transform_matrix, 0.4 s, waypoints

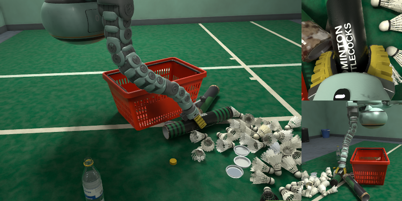R 442 317 56, 26 44 -86, 92 -39 8, 65. Camera 1049 -671 783, -61 64 -46, 74 68 -3
matrix: 0.301 0.918 0.259 0.442 0.811 -0.389 0.436 0.317 0.501 0.079 -0.862 0.056; gripper: 0.065

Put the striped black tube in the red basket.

matrix: 0.300 0.918 0.258 0.447 0.808 -0.388 0.443 0.317 0.507 0.075 -0.859 0.142; gripper: 0.055
